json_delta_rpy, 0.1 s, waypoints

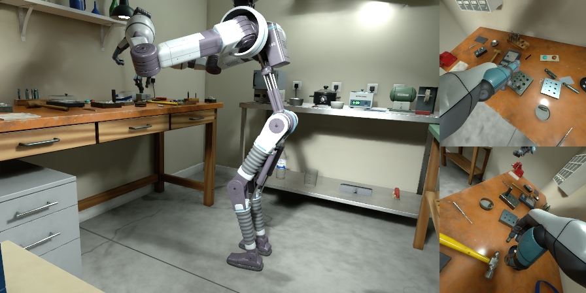R 879 -54 1028, 5 1 -100, 6 100 1, 46, tips 22 25 153, 33 91 154, 9 91 154. L 695 268 1159, 1 -36 -93, -65 -71 27, 0, tips 84 -118 98, 33 -101 129, 7 -105 138. Base. Camera -545 1629 1069, 43 -88 -21, -90 -44 4

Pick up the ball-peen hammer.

{"right": {"position": {"x": 14.5, "y": -33.9, "z": -15.0}, "rotation": {"roll": -0.6, "pitch": 1.4, "yaw": 1.2}, "thumb": {"thumb_x": 0.2, "thumb_y": 0.0, "thumb_z": 0.2}, "index": {"index_x": 0.0, "index_y": 0.3, "index_z": 0.1}, "middle": {"middle_x": 0.0, "middle_y": 0.2, "middle_z": 0.1}}, "left": {"position": {"x": 1.0, "y": -21.4, "z": 13.1}, "rotation": {"roll": -0.6, "pitch": 5.1, "yaw": 4.5}, "thumb": {"thumb_x": -0.2, "thumb_y": -0.3, "thumb_z": -0.4}, "index": {"index_x": 0.0, "index_y": 0.1, "index_z": 0.0}, "middle": {"middle_x": 0.0, "middle_y": 0.1, "middle_z": -0.1}}, "base": {"forward": 0.1, "left": -0.3, "turn_left": 0.0}}
